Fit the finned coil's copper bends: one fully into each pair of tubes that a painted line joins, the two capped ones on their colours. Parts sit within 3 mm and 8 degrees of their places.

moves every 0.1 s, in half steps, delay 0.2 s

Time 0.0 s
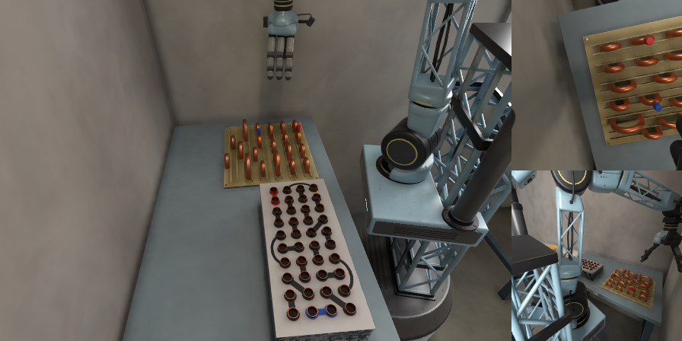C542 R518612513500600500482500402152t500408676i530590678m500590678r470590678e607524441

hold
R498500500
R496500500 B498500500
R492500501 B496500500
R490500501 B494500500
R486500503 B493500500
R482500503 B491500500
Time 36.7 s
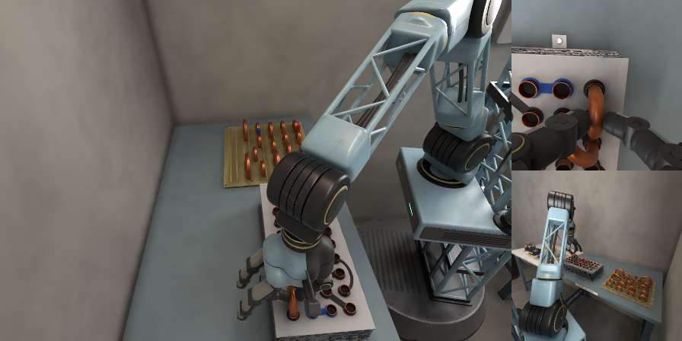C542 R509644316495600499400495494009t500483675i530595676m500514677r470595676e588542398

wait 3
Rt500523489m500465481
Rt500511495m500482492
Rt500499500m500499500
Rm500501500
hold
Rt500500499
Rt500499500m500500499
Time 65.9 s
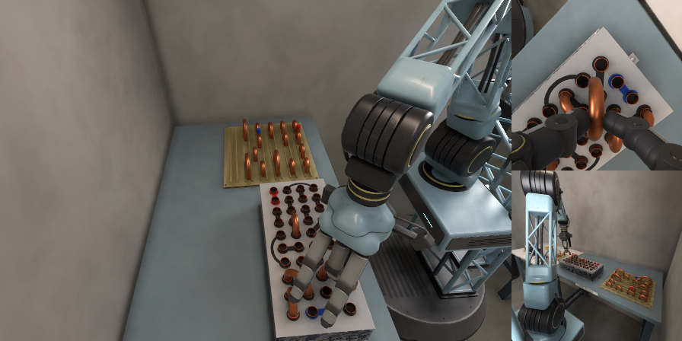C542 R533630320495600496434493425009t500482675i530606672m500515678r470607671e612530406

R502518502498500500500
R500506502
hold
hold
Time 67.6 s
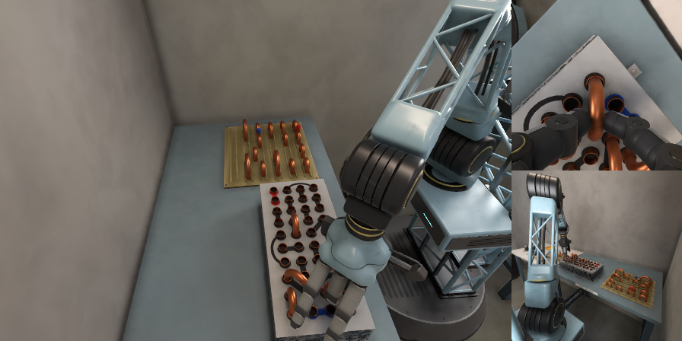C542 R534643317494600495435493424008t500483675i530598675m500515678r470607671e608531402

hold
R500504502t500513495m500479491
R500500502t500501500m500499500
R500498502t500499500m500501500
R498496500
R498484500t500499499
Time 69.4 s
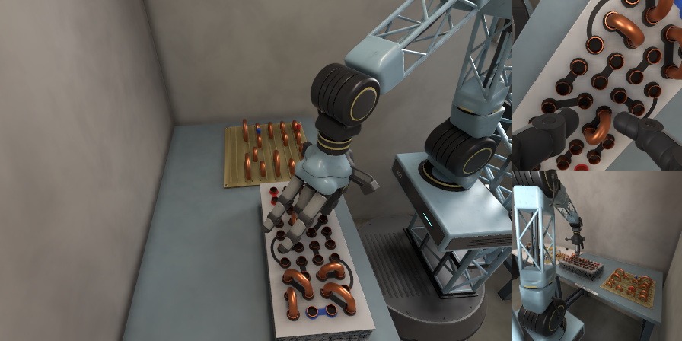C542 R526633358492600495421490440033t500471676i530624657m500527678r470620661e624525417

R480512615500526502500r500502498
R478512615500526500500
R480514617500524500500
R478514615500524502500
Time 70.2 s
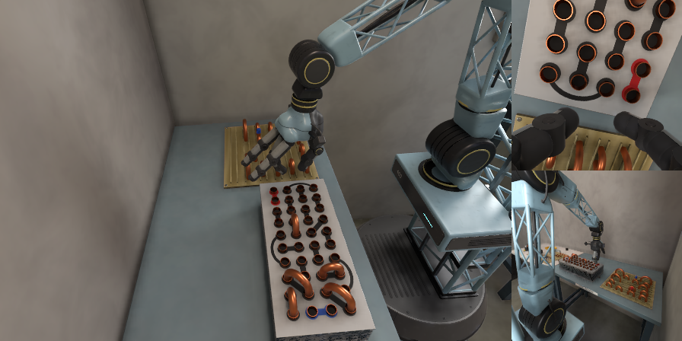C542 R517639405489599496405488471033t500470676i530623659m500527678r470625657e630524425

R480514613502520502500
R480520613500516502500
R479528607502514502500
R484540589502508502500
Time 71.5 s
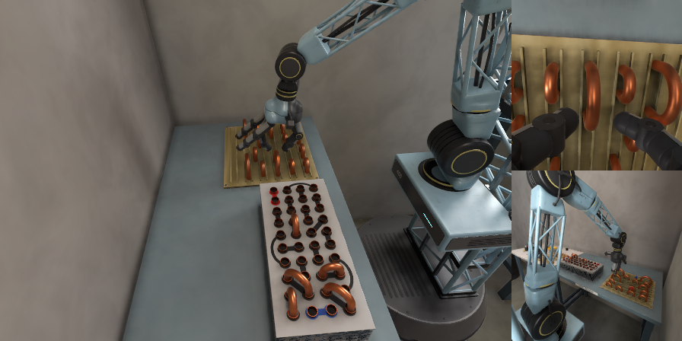C542 R509653446486599499401486492033t500470676i530623659m500527678r470625657e618526430

R500534498t500505500
R500524498t500505500m500495500
R500510500t500505500m500495500
R500504500t500505500m500495500
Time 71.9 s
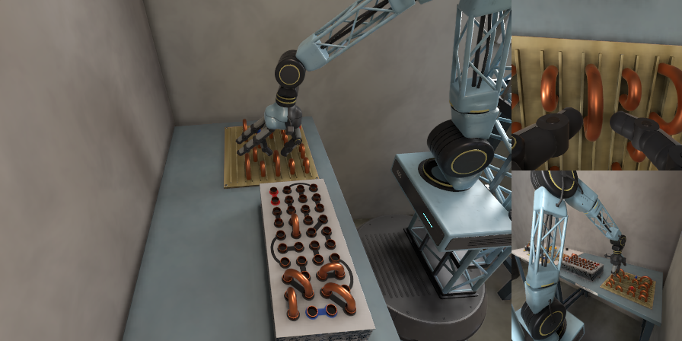C542 R510659445486599499401486492024t500475676i530623659m500522678r470625657e615527430

Rt500505500m500495500
Rt500505500m500495500
Rt500505500m500495500
Rt500502499m500497499
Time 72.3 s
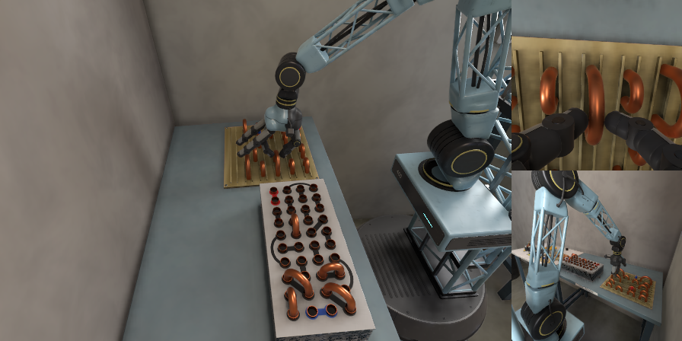C542 R509660445486599499401486492014t500480676i530623659m500517678r470625657e615527430

Rt500506497i500499501m500489495r500495504
Rt500511495i500495504m500482492r500493506
Rt500513494i500491507m500480491r500493506
Rt500513495i500491507r500492506
R500496500i500492506r500492506
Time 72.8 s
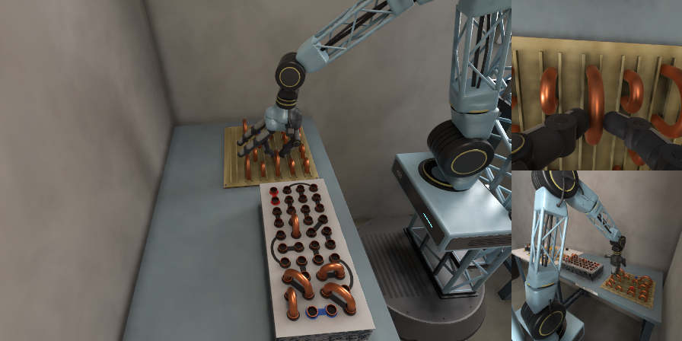C542 R509660445486599499401486492010t500482676i530622660m500515678r470621660e615527430

R500484500i500492505r500492506
R500466500i500492505r500492505
R500436496i500492505r500492505
R503412488i500492505r500492505
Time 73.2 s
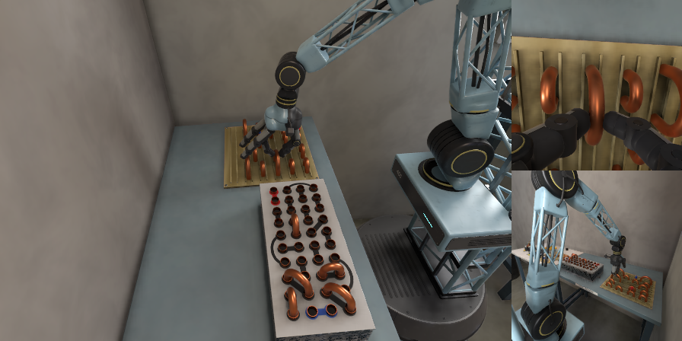C542 R510658445486599499401486492010t500482675i530611668m500515677r470612667e615527430

R508402464i500493504r500492505
R514410441
R520430415
R523450401i500497501
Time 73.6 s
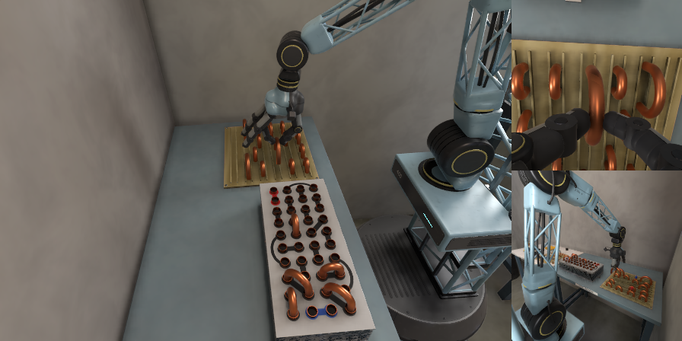C542 R510643442485599499401485492010t500482675i530602673m500515677r470603673e624525429

R525468391
R525478389
R528484388i500497501
R528486388
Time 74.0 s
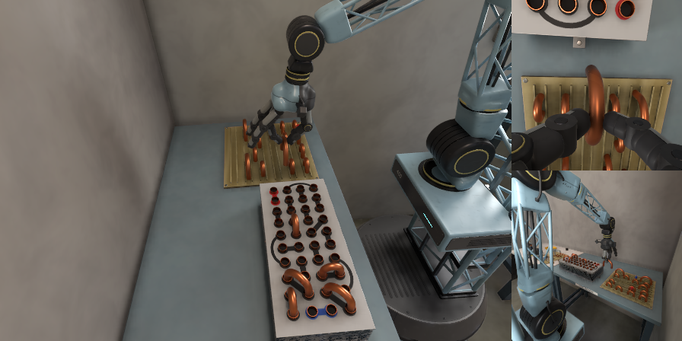C542 R515631423485599499401485492010t500482675i530598675m500515677r470599675e634524427

R528486388
R526484387
R526482387
R528484388500498500500
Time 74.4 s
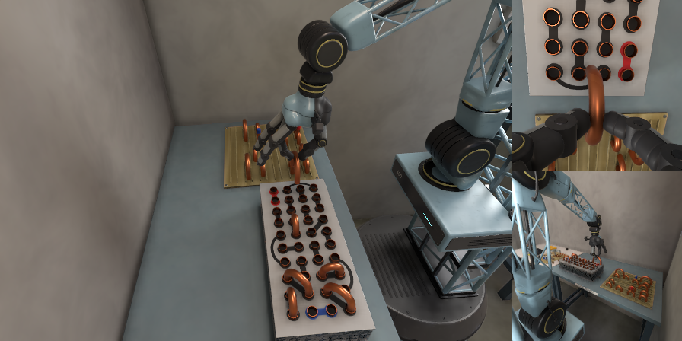C542 R521628400485599500401485492010t500482675i530595676m500515677r470599675e638523425

R528484388
R526484387
R526484387
R526484387
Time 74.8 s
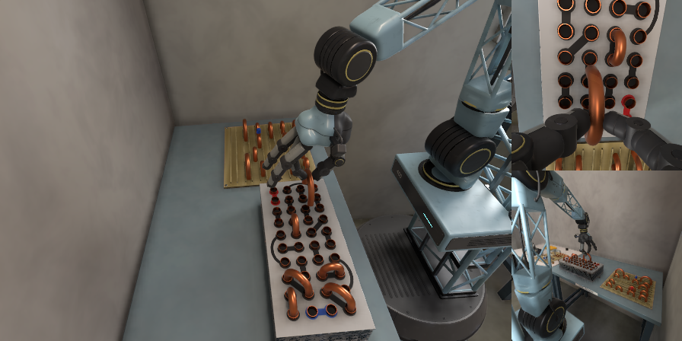C542 R527624374485599500401485491010t500482675i530595676m500515677r470599675e637524423

R528486388
R528490388
R525506389
R523524397
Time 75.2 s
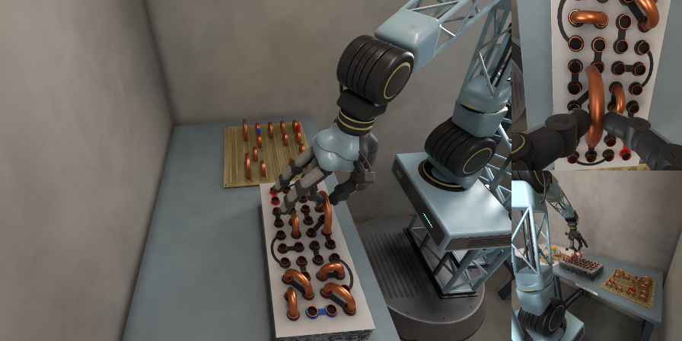C542 R533621351485599500401485491010t500482675i530595676m500515677r470599675e631524419

R519550425
R511564455
R505556480
R502538494
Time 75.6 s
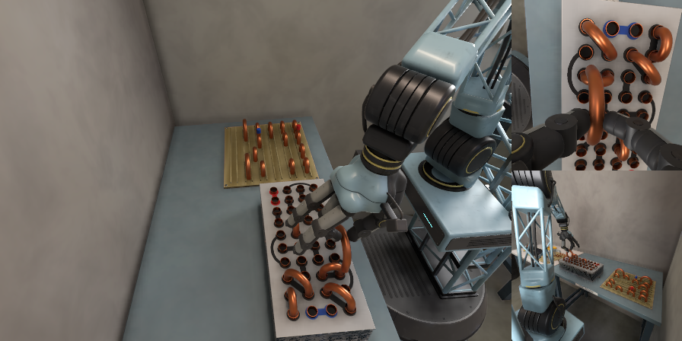C542 R537628333485599500401485491010t500482675i530595676m500515677r470599675e623526413

R502516500
hold
hold
R500500502
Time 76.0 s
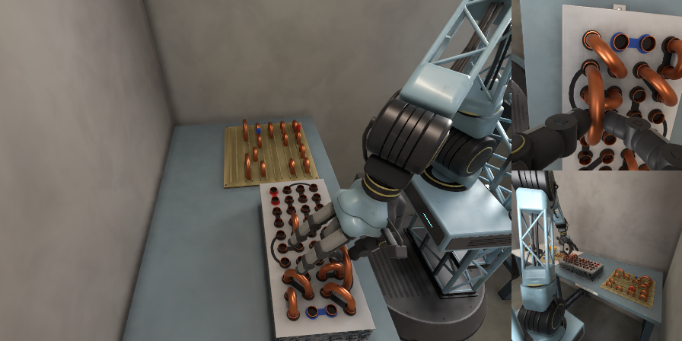C542 R538635331485599499401485491010t500482675i530595676m500515677r470599675e621526412

Rt500515494i500501500m500476489
R502504502502500502500t500523489m500465481r500500499
R502508502502500504500t500524488m500463479
R502510500t500525488i500499500r500499500
R502510500r500496502
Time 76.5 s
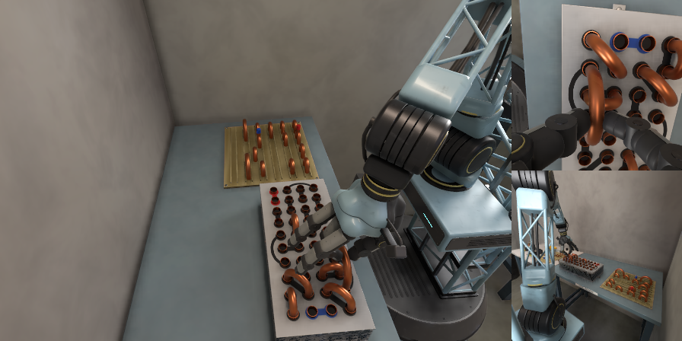C542 R538635332485599500402485491009t500483675i530596676m500515677r470599675e622526412

R500510500
R500510500
R500512500
R502512500
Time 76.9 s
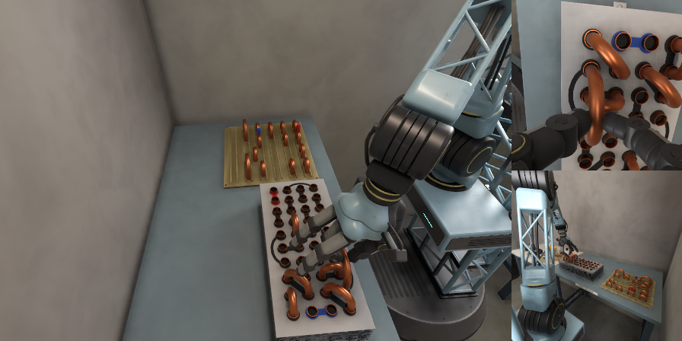C542 R538637332484599500402484491008t500483675i530595676m500515677r470596676e621526411

R500516500
R500516500
hold
hold
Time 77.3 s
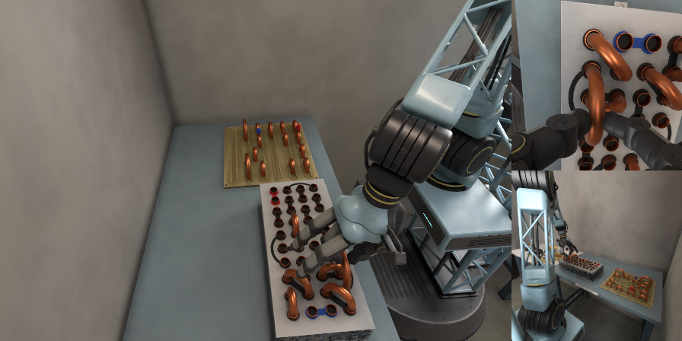C542 R538639332484599500402484491008t500483675i530595676m500515677r470595676e621527411

R500504502t500518492m500471486
R500502502t500506498m500489496
R500500502t500499500m500500501
R500498502m500501500
R500486502t500499500
R500472506m500500499
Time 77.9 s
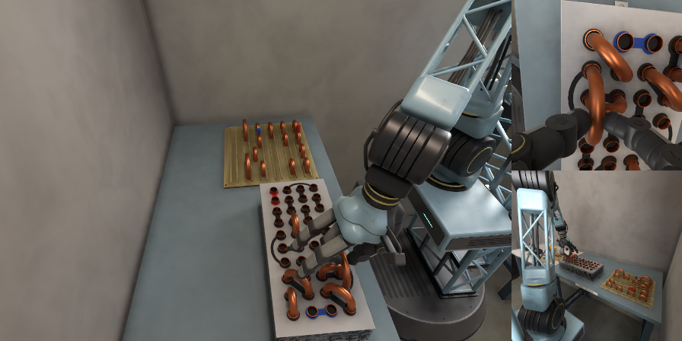C542 R538639332484599500402484491010t500482675i530595676m500516678r470595676e621527411

R498464530t500498499m500502499
R498470562t500493500i500510495m500507500r500510495
R498486592t500490500i500519489m500510500r500517491
R497502610500500498500i500520488r500521487
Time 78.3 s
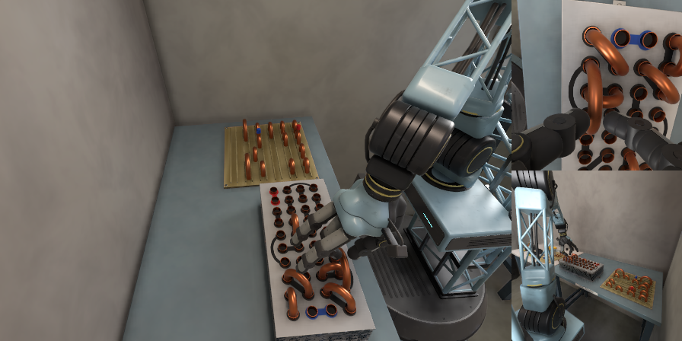C542 R538634335484599500402484491014t500481675i530595676m500517677r470595676e626525414

R496512616t500494501i500519487m500505501r500519487
R496516618i500513490r500512491
R498516616500500498500i500508494r500509493
R498516616500500496500i500505496m500501500
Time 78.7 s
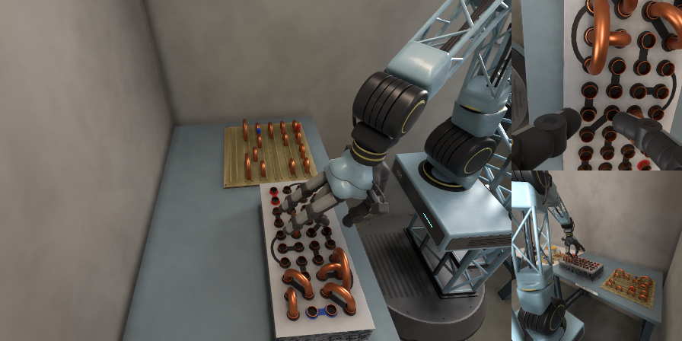C542 R537634354484599500402484491031t500472675i530615664m500526678r470615665e634524420

R496516616502502496500i500503498r500503497
R496516616502502496500
R496516616
R496516616500500496500r500504496
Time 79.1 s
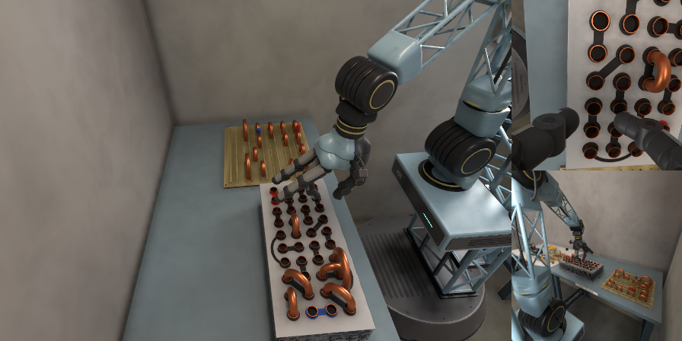C542 R536638381486599499401486491033t500471676i530624657m500527678r470622659e643523425

R496516616
R496516616502500496500
R496514616
R496516614502502496500
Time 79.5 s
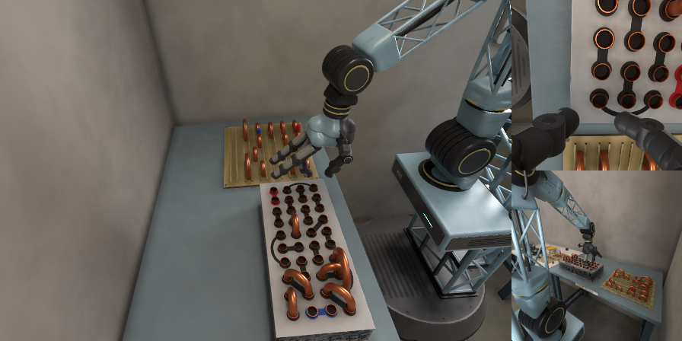C542 R535641402488599499401488492033t500471676i530625657m500528678r470622660e645523427

R496518616500502496500
R496516616
R496516616502500498500
R496516614502500498500
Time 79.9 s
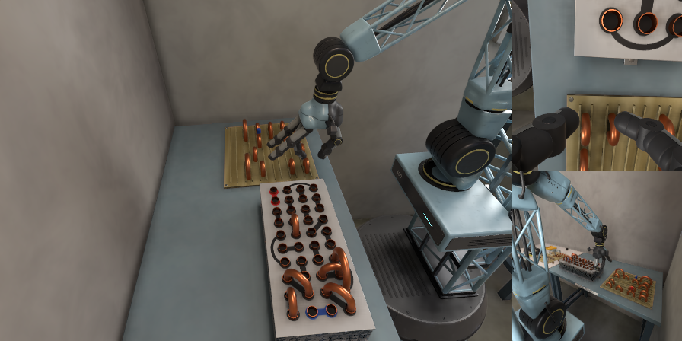C542 R534644426491600499401491492034t500471676i530625657m500528678r470622660e644523428

R496522614
R497530610
R496544588502502498500
R498554562
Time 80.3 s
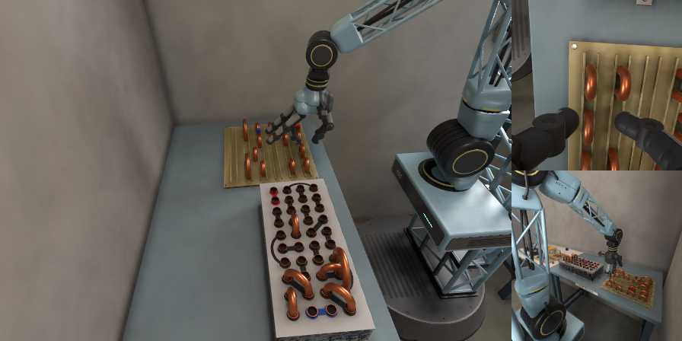C542 R534648449492600499401492492034t500471676i530625657m500528678r470622660e639523429

R500548534
R499534512
R500518500
hold
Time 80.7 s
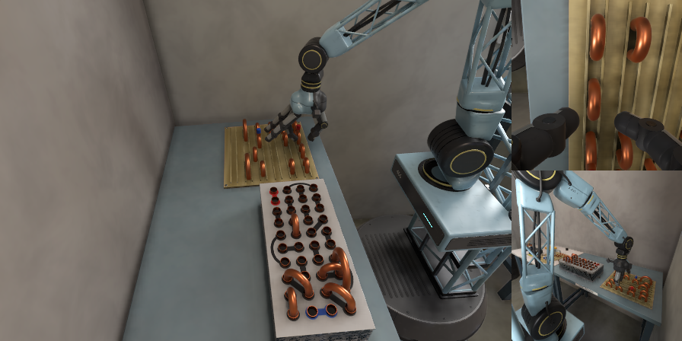C542 R533657464493600499401493493034t500471676i530625657m500528678r470622660e629524431

hold
hold
R500514500t500502500m500498500r500503497
R500528500t500505500m500495500
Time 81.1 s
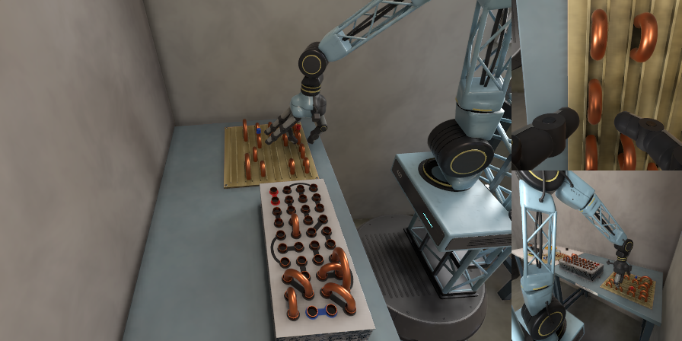C542 R533660464493600500401493493034t500471676i530625657m500528678r470622660e627525431

R498532500
R500524498t500505500m500495500
Rt500505500m500495500
R500504500t500505500m500495500
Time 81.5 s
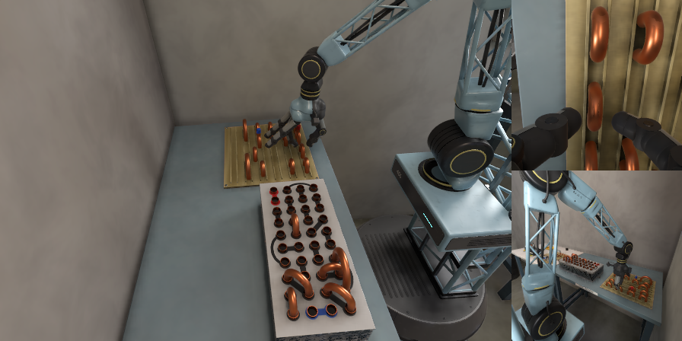C542 R533664464493600500401493493027t500474676i530625657m500524678r470621660e624525432

Rt500505500m500495500
Rt500505500m500495500
Rt500505500m500495500
Rt500502500m500498500
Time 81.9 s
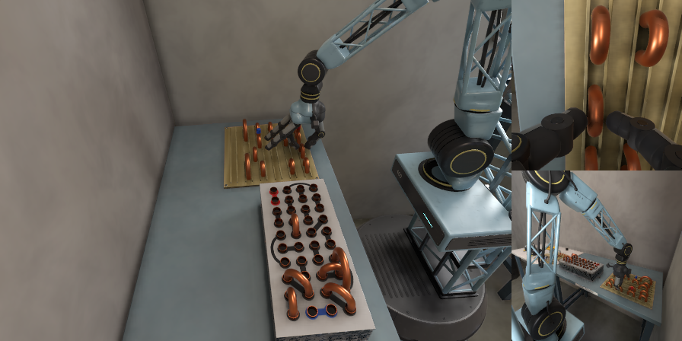C542 R533666463493600500401493493016t500479676i530625657m500519678r470621660e623525432

Rt500505498i500498501m500492497r500502498
Rt500509496i500495504m500485493r500499501
Rt500513494i500493506m500479490r500495504
Ri500492506r500493506
R502498500t500513494i500492506m500480491r500492506
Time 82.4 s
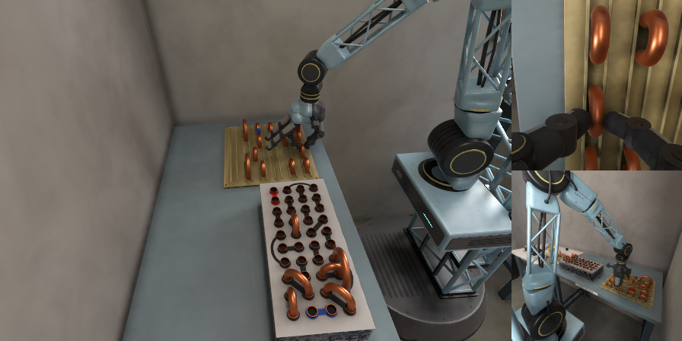C542 R533666463493600500401493493010t500482676i530621659m500516678r470619662e623525432

R500486500t500513495i500492506r500493505
R500468498i500492505r500495504
R499442490i500492505m500479491r500498501
R499422478i500492505
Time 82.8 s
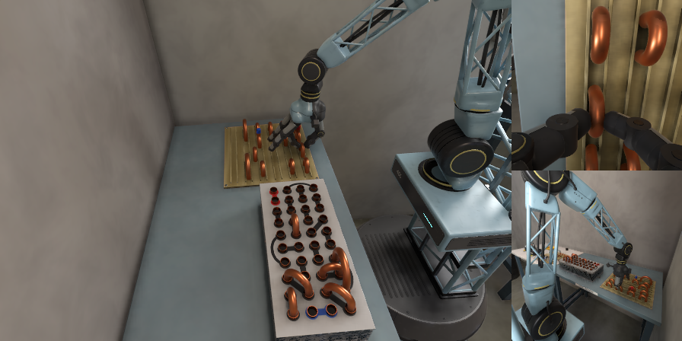C542 R533664463493600500401493493009t500483675i530612667m500516678r470609670e624525432

R497414454i500492505
R497424430i500492505r500497502
R494444409i500493504r500495503
R493462399
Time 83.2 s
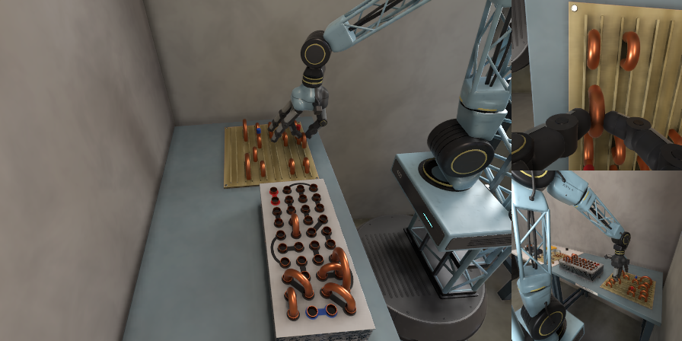C542 R533647455493600500401493493009t500483675i530602673m500516678r470608670e637523430

R493478393498500500500
R493484389
R493488389i500499500r500498501
R493486389
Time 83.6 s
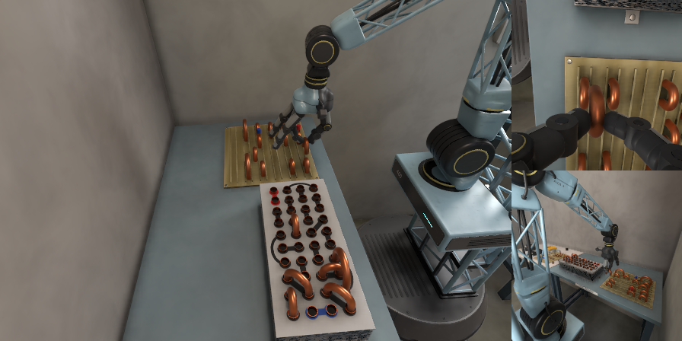C542 R532641436492600500401493493009t500483675i530598676m500516678r470603673e641523428

R493486389
R493486389i500498501r500498501
R493488389
R493488389496500502500
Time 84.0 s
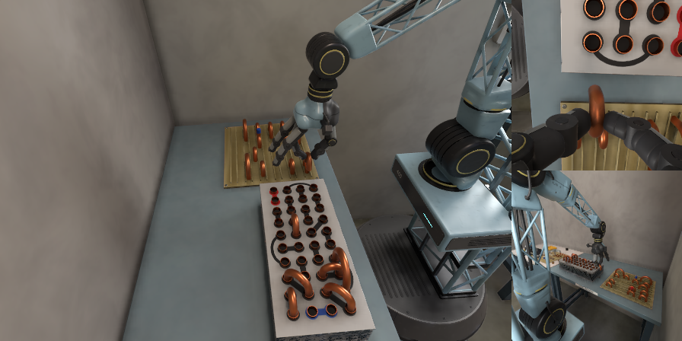C542 R531638413492600500401492493009t500483675i530597676m500516678r470602674e641523427

R493488389
R493486391
R493486391
R493488389
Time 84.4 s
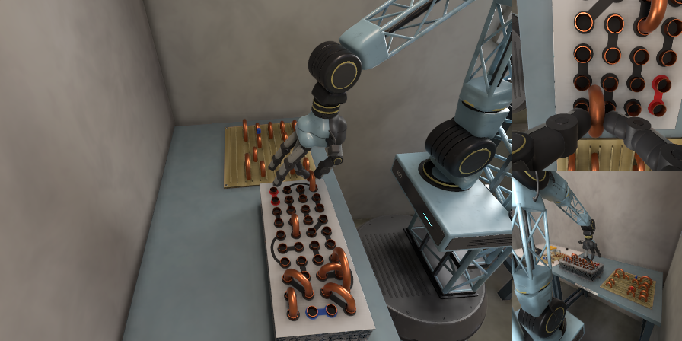C542 R529636391492600499401492493009t500483675i530595677m500516678r470600674e638523425

R493488389
R493488389
R493492389
R495502393
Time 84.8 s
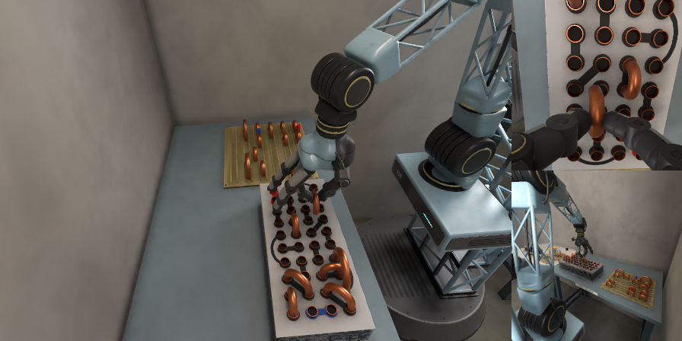C542 R528633368492600499401492493009t500483675i530595677m500516678r470600674e631524421

R496524414
R496538440498500502500
R498540470
R499530490
